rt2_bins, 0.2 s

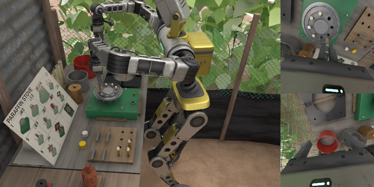R 423 -363 236, 0 0 -100, 19 98 0, 110. L 431 -7 190, 0 0 -100, 0 100 0, 10. Base. Camera 363 1114 947, -10 -79 -60, -99 13 0

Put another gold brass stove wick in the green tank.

0 128 128 128 128 128 128 0 132 113 124 128 128 128 238 128 128 128
